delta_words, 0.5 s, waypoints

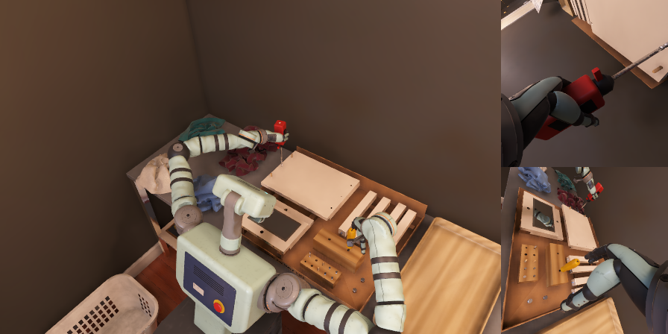R 250 1072 756, 0 100 0, -8 0 100, 81, tips 13 -11 103, 17 89 104, 4 90 105. L 42 1121 1381, 41 31 86, -90 2 43, 17, tips 10 -17 107, 19 -52 102, 4 -41 99. Base. Camera 1373, -6 69 72, 100 9 0

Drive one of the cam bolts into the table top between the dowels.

R right 0 tipaway 0t500499500i500501500m500500500 L left 1 down 7 near 1 tipaway 0 close 16t501479497i498521491m501513490 B500500500
